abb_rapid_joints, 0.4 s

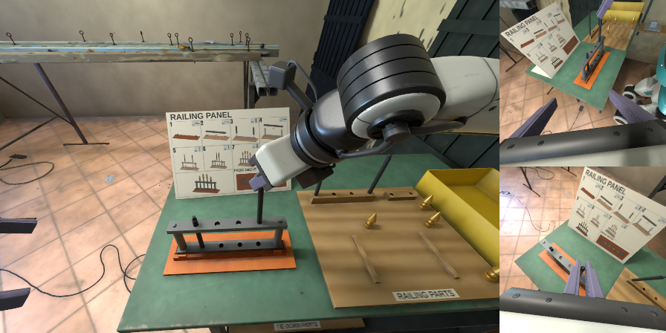R joints 107 36 -85 126 -99 74 -122, 434 -23 264, 46 33 -82, 59 -81 0, 11. L joints 99 123 -85 130 126 -71 -47, 303 351 231, 43 -56 -71, -80 -61 0, 128. Torso joints 345. Base. Camera 156 -1 526, 78 -1 -63, -1 -100 0
T_ROB_R: MoveAbsJ [107.1,36.3,-85.0,125.8,-99.1,74.3,-122.1], vmax, fine, tool0;
T_ROB_R: g_MoveTo 11.0;
T_ROB_L: MoveAbsJ [99.2,122.8,-85.2,129.7,126.3,-71.3,-47.2], vmax, fine, tool0;
T_ROB_L: g_MoveTo 128.0;
Set_torso [344.9];
Set_base [0.0,0.0,0.0];

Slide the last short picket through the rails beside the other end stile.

T_ROB_R: MoveAbsJ [101.2,36.8,-89.7,128.7,-108.7,71.2,-118.9], vmax, fine, tool0;
T_ROB_R: g_MoveTo 0.0;
